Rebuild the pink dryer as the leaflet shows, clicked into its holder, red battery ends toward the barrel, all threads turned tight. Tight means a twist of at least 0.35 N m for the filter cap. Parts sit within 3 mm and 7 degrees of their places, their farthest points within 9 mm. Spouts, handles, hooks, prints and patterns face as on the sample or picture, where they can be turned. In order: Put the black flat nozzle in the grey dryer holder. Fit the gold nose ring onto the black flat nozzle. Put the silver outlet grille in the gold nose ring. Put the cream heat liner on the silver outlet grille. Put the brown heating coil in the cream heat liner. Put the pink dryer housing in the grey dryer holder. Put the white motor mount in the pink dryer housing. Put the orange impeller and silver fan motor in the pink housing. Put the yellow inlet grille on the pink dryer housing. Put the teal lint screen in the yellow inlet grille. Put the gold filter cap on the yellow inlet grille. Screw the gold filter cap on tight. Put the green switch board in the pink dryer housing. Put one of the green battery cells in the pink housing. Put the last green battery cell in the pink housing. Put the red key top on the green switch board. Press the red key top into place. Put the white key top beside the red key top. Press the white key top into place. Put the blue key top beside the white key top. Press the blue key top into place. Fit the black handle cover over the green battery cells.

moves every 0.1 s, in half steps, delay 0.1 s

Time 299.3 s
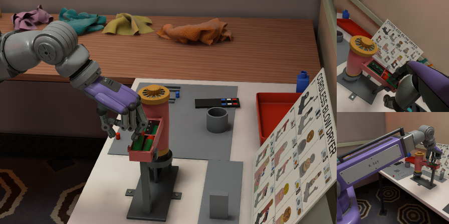C529 R472645495502600500598498483032t515520622i524565622m506568623r492532578l482532570e420604505

Ri500509501m500507500
Ri501514502m500507500
Ri501514501
R498502501
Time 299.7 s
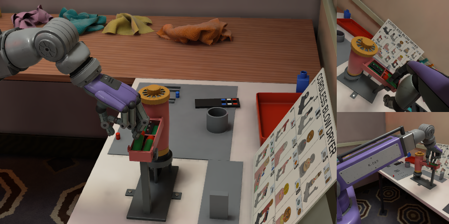C529 R472644495500600500599500483037t515520622i524570623m506574623r492532578l482532570e421603505

R497508499i500503500
R497514499
R497520499
R496526501
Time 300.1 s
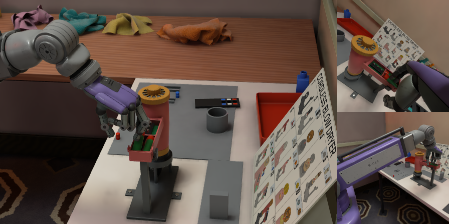C529 R472646495500600500599500483041t515520622i524577623m506575623r492532578l482532570e421603505

R494532502
R491538501i500495500
R491544501i500493500
R491548501i500492500
